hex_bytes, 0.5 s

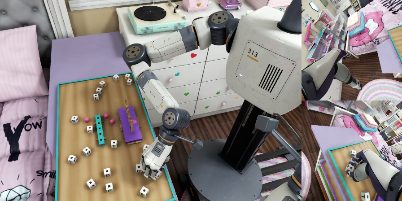R 31 761 378, 0 100 0, -66 0 -75, 18, tips 15 31 124, 21 64 125, 4 64 125, -12 59 122, -28 61 109. L 177 453 104, 0 100 0, 77 0 64, 96, tips 15 12 123, 21 -106 124, 4 -106 125, -13 -107 122, -28 -104 102. Base. Camera 1546, 1 72 70, 100 -1 0

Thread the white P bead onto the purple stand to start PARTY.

37568666A7D37FEB1FF918008008008008008008008008008007F28007FF7F3800800800800800800800000800800800800800800800800800800800800800800800800800800
